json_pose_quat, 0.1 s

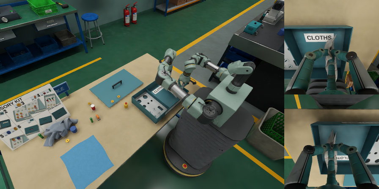R 354 -34 143, 0 0 -100, 49 87 0, 1, tips 0 -10 143, 6 5 143, -8 3 144. L 539 -33 143, -1 0 -100, 50 -87 -1, 1, tips 0 7 145, 8 -8 144, -6 -4 146. Base. Camera -1 855 1062, 43 -47 -77, -69 -72 5
{"right": {"position": [0.354, -0.034, 0.143], "rotation": [0.001, 0.254, 0.967, 0.001], "gripper": 0.001, "thumb": [0.000, -0.010, 0.143], "index": [0.006, 0.005, 0.143], "middle": [-0.008, 0.003, 0.144]}, "left": {"position": [0.539, -0.033, 0.143], "rotation": [0.002, -0.966, -0.259, 0.006], "gripper": 0.001, "thumb": [0.000, 0.007, 0.145], "index": [0.008, -0.008, 0.144], "middle": [-0.006, -0.004, 0.146]}, "base": [0.000, 0.000, 0.000]}

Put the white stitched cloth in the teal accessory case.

{"right": {"position": [0.353, -0.016, 0.129], "rotation": [0.000, 0.254, 0.967, 0.001], "gripper": 0.023, "thumb": [0.000, 0.012, 0.129], "index": [-0.020, -0.012, 0.119], "middle": [0.021, -0.012, 0.119]}, "left": {"position": [0.538, -0.015, 0.129], "gripper": 0.033, "thumb": [0.000, -0.019, 0.126], "index": [-0.021, 0.012, 0.118], "middle": [0.027, 0.015, 0.114]}}
